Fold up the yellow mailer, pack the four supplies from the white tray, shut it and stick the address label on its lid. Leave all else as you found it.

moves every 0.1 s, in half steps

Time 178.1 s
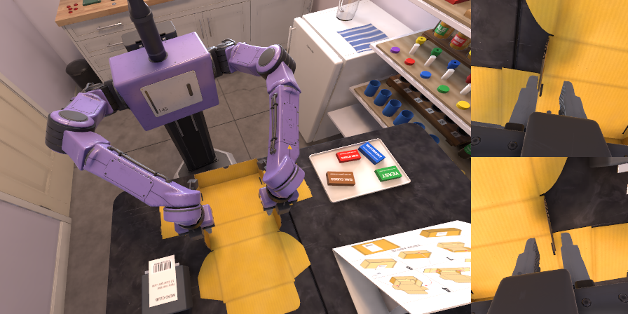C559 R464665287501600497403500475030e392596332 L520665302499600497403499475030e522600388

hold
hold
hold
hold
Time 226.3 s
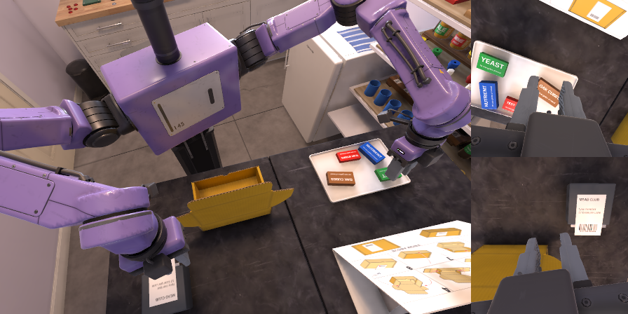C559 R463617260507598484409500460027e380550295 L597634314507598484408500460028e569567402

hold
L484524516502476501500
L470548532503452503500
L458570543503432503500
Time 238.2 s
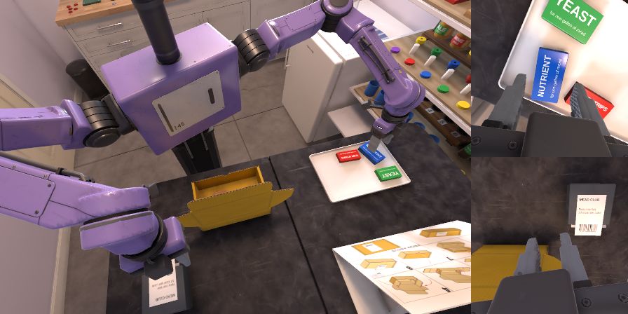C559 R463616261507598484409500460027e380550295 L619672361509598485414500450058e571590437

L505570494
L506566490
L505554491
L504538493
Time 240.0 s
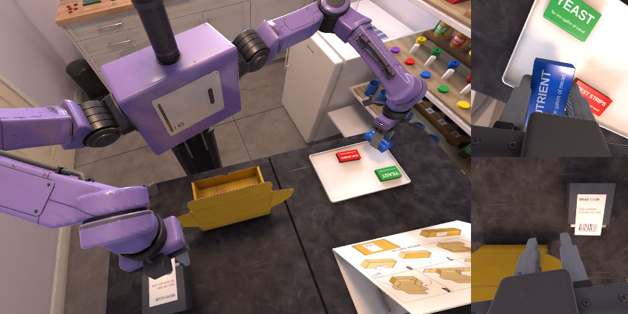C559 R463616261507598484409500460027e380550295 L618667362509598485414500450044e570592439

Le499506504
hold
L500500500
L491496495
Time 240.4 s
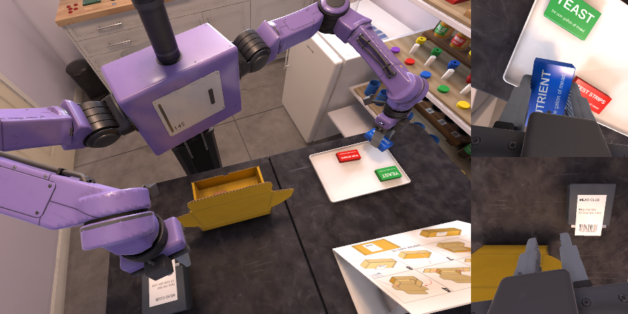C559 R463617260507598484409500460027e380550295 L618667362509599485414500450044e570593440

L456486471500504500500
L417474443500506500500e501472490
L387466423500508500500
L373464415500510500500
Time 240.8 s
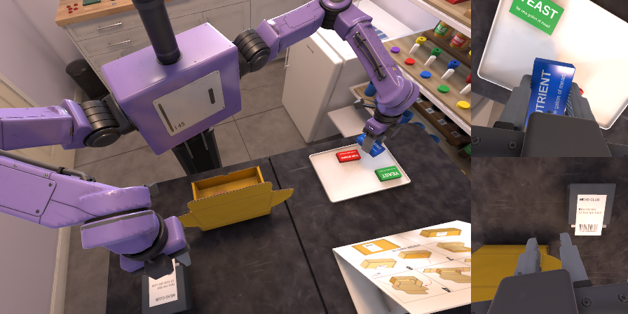C559 R463616260507598484409500460027e380550295 L605663353509599485412501453044e570588438

L368464415499510502500e501428452
L362466418499510502500e499430442
L359470426499510502500e496434439
L356476432499510502500e493436434
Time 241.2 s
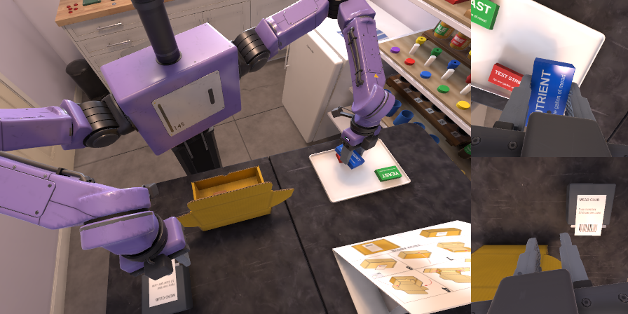C559 R463617260507598484409500460027e380550295 L581657340508599485409501458044e570576429

L353482442499510502500e488438430
L351486448499510502500e485440427
L348488454499510502500e480442421
L347490455499510502500e475444414
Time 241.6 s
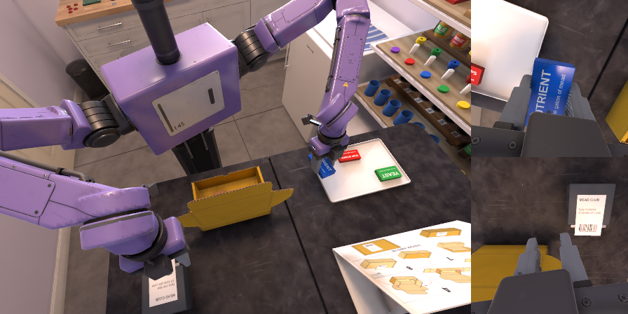C559 R463616260507598484409500460027e380550295 L556655332508598484407501463044e567564416

L347494458500510503500e467446405
L346496460500510503500e459448400
L342498461499510502500e448452394
L339500465499510502500e438456391
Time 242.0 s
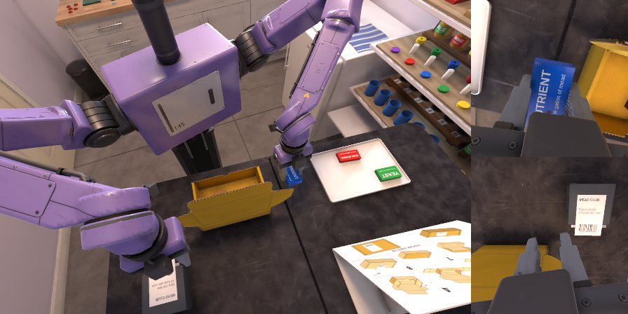C559 R463617260507598484409500460027e380550295 L529654326507599484405502468044e560555398

L340506470499510502500e431462390
L343514476497510503500e422472390
L355540477497510503500e419488385
L373568477499510504500
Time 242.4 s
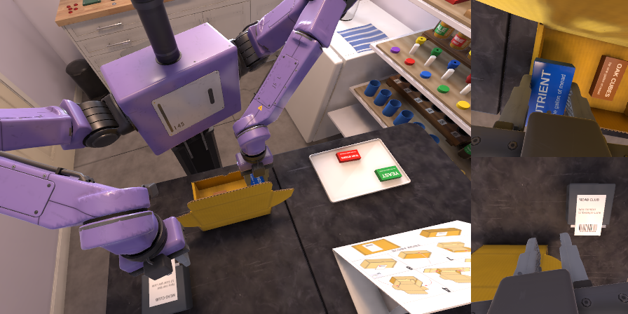C559 R463616260507598484409500460027e380550295 L503658322506598484404501474044e546549379

L413598476
L452614476e440548395
L483608480499502502500e458552416
L497590485e472548437
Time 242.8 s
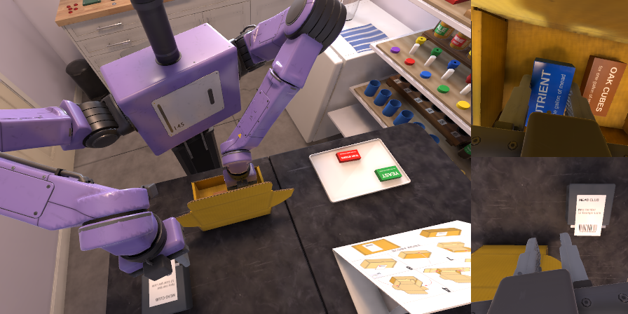C559 R463617260507598484409500460027e380550295 L494677318504599484403500476044e534556360

L502566488e480540455
L503550490e487532468
L504530493
L501516496
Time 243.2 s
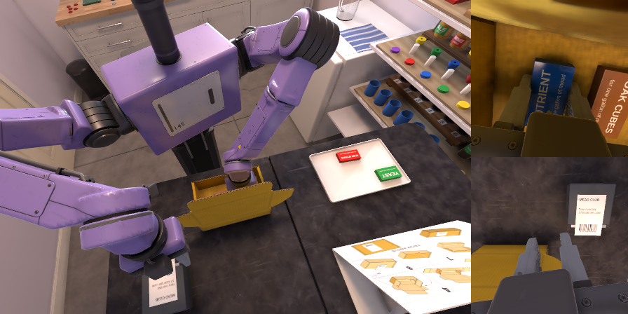C559 R463617260507598484409500460027e380550295 L495685317504599484403500476044e532562354

hold
hold
hold
L502500501500500500515
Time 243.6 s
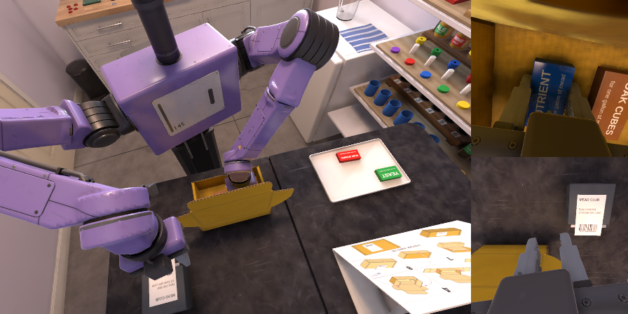C559 R463616260507598484409500460027e380550295 L495685317504599483403500476049e531562354

L500500500500500500512
hold
hold
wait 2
L500488503
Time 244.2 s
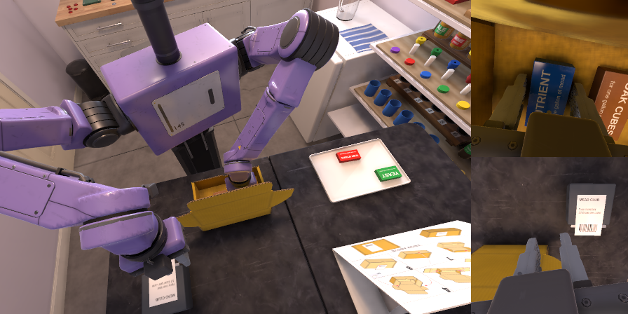C559 R463617260507598484409500460027e380550295 L495685317504599483403500476056e531562354

L500468506
L498448509
L497438513
L498422514500498500500e523458553
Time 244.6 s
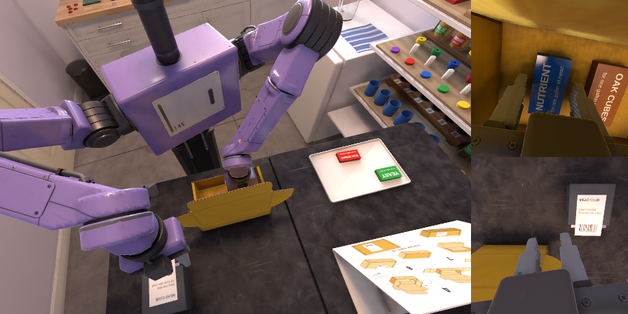C559 R463617260507598484409500460027e380550295 L494678318504598483403500476056e533557358

L505398519500494500500e534450575
L532394524502484501500e548452592
L575414529503472503500e560464603
L616450529506460502500e567484598
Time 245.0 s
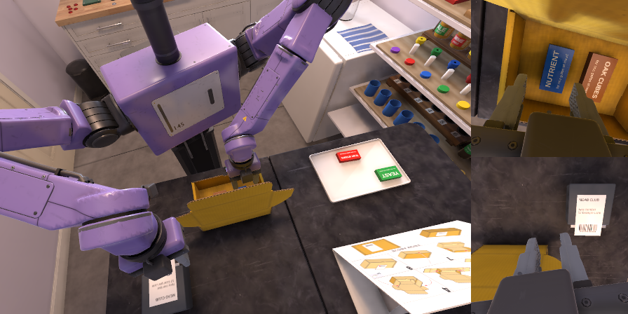C559 R463617260507598484409500460027e380550295 L499662321505599484405499469056e540549373

L643482529506452502500e568500591
L653500526506450502500e561510580
L653510526504448501500e553514573
L651510525503450500500e546516567
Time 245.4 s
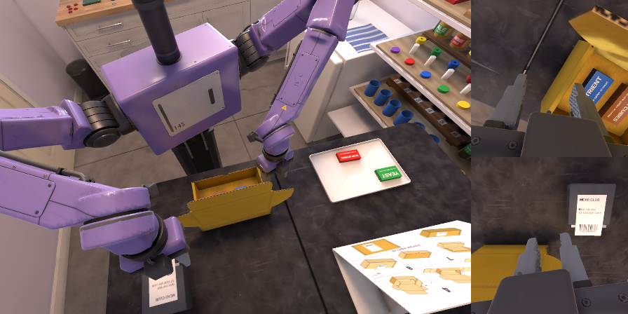C559 R463617260507598484409500460027e380550295 L524660325507599488417499444056e552550387

L650512526503450500500e539518559
L651510525503450500500e534520552
L651512525504450498500e530522546
L651512525503450497500e526524537
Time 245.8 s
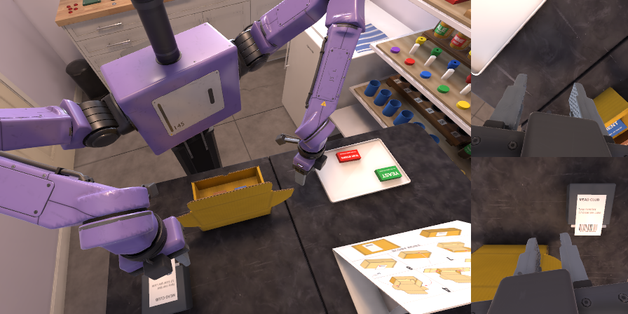C559 R463617261507598484409500460027e380550295 L549661329509599492437499422056e559554397

L653512526503450497500e524524531
L651512525501450496500e522524524
L653512526501450496500e523526514
L653512526501450496500e522528505
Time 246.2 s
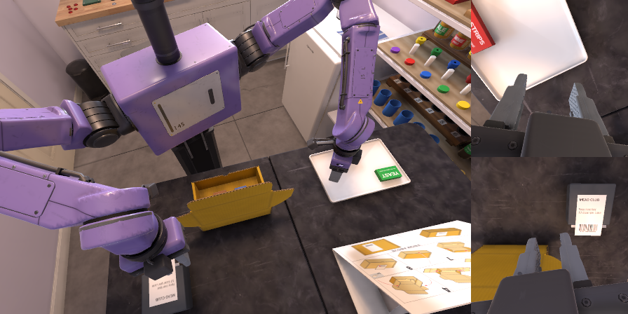C559 R463617260507598484409500460027e380550295 L575663332512599495462500407056e563558402

L657512527501448496500e521530497
L657512527501448496500e521534491
L657512527500448494500e523540482
L653512526501450493500e522544477
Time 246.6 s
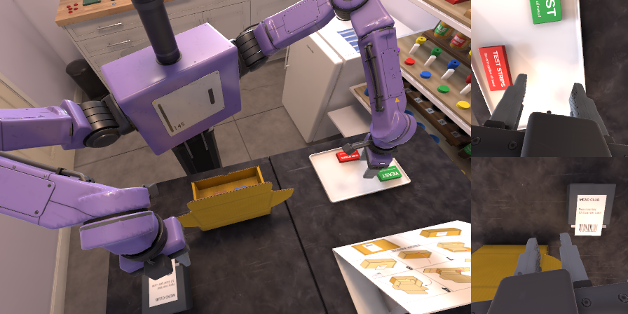C559 R463617260507598484409500460027e380550295 L601665336514599500492501400056e567564401

L653512526499450492500e522548471
L624510523501460493500
L578504516500476494500
hold
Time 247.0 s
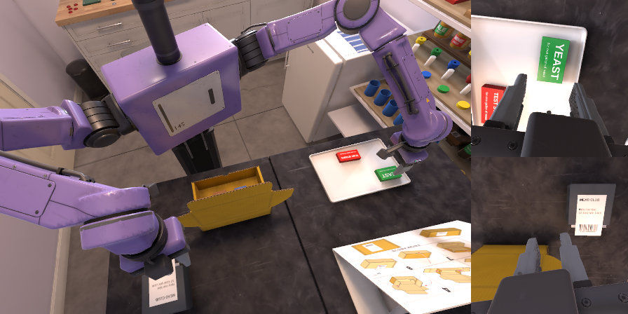C559 R463617260507598484409500460027e380550295 L623667339516599503516501401056e570571397

L509498502
hold
hold
L507542495500498500503
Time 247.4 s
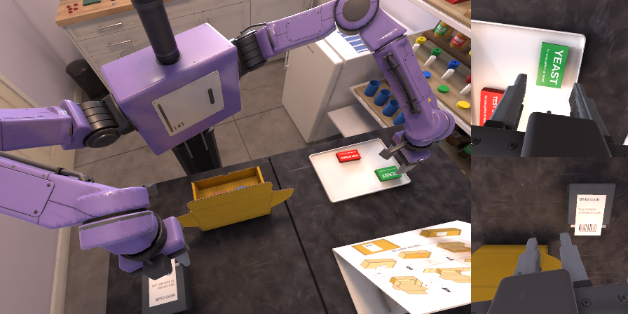C559 R463616260507598484409500460027e380550295 L623666340517598503517500401056e570572396

L512580495500496500500
L514598496
L513582497
L510558501e510540488
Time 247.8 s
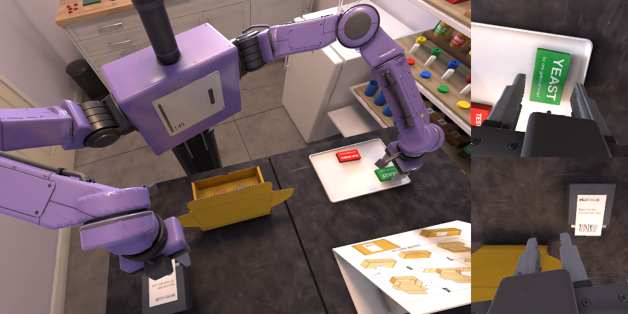C559 R463617260507598484409500460027e380550295 L626680339517598504519501402059e572579390

L506538502
L503520503
L502510501498500499476
hold
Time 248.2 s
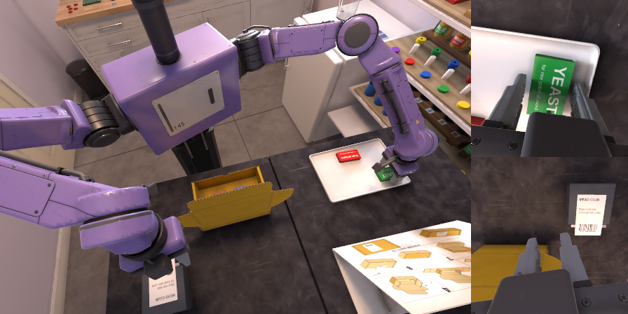C559 R463616261507598484409500460027e380550295 L626685339517598504519500402044e573583390

hold
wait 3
L498494499
L494464498
L487430497
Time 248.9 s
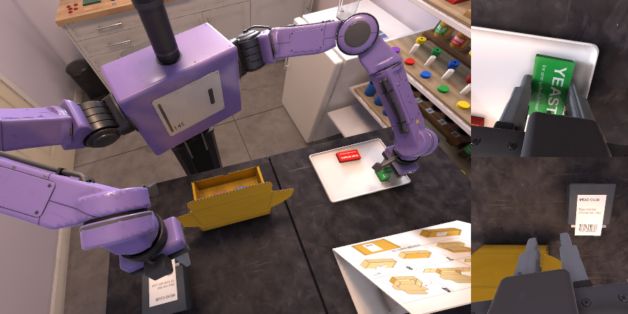C559 R463617260507598484409500460027e380550295 L626684339517598503519500402043e572582390

L483402496
L480400499
L486426498e489462519
Le497486513
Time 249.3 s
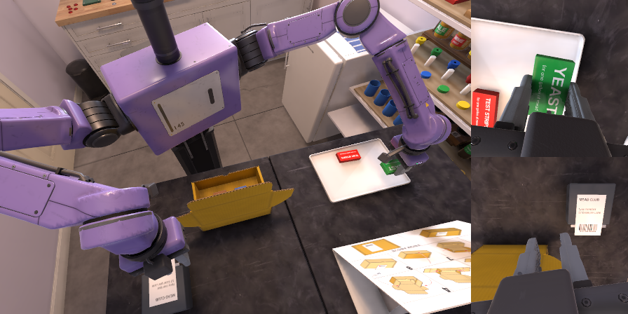C559 R463616260507598484409500460027e380550295 L623668338518598503518499402043e570572395

hold
hold
hold
L447492495500514503500
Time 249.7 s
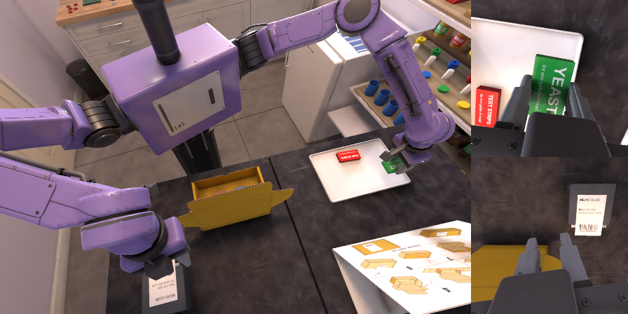C559 R463617260507598484409500460027e380550295 L623667338517598503519500402043e570572395

L394482489502530504500
L354476485502542504500e473440535
L345474485502544504500e472444534
L344476484502544504500e473452527
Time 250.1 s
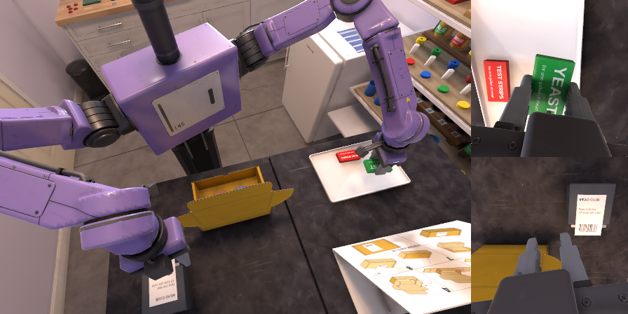C559 R463616260507598484409500460027e380550295 L603664336516599500499501400043e566563400

L344478484500544506500e471456520
L347480484500544506500e471460512
L351478485502544504500e474464507
L349478484502544504500e473466498
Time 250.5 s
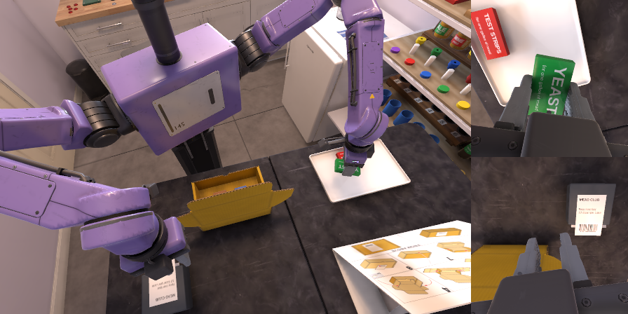C559 R463617260507599484409500460027e380550295 L577660334514599497473501404043e561556403

L347478484500544503500e472468493
L342480483500546503500e470470483
L344482481500546503500e469472472
L343488478500546503500e468476457
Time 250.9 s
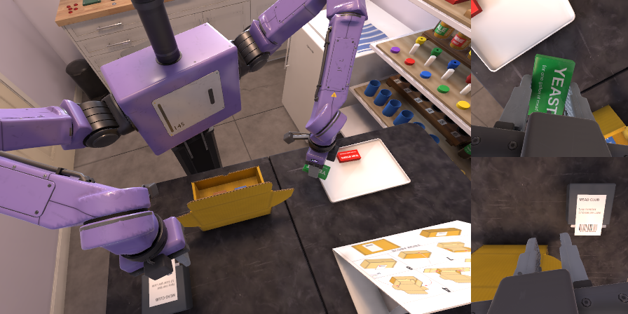C559 R463617260507598484409500460027e380550295 L551656332512599494448501414043e556550400

L343492476499546502500e465478445
L343498473499546502500e460482433
L343502470497546503500e454486425
L344504468497546503500e449490418
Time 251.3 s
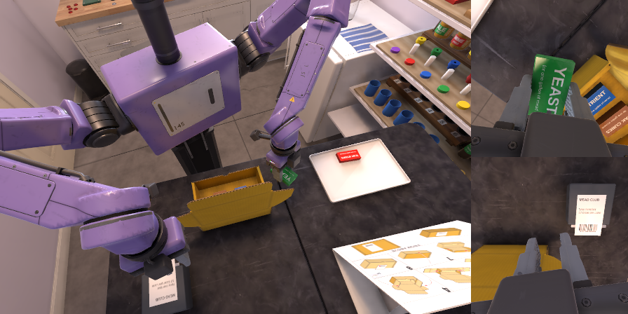C559 R463617260507598484409500460027e380550295 L524656328510599490427501431043e548546389

L344506468496546502500e441494414
L342506467497546500500e435500412
L342510467497546500500e428506411
L345520467497546500500e421516408
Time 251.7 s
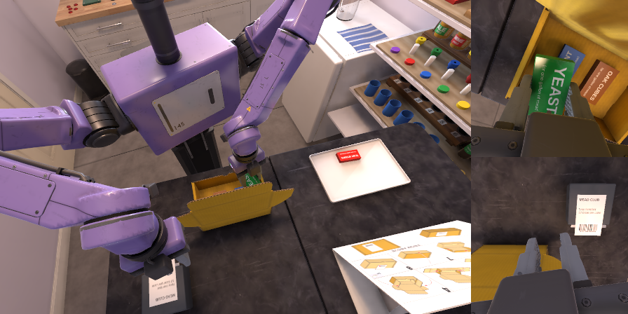C559 R463617260507598484409500460027e380550295 L498657323508599487412501453043e536545375

L355536465497544500500e416526407
L385562466497536500500e420538409
L419584469497526500500e429548417
L458588475e446548434
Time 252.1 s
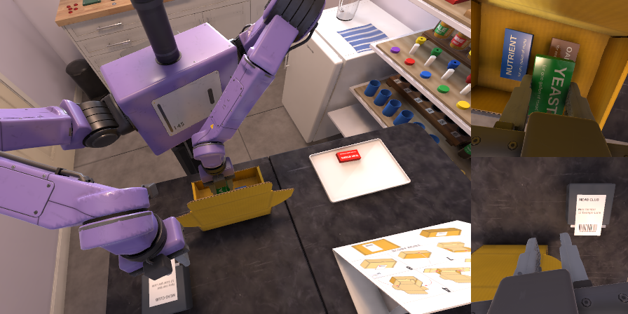C559 R463617260507598484409500460027e380550295 L477666318505599485404501473043e522551359

L483580483e461542449
L499564489e476534464
L502552491e490534471
L500532494e500526482
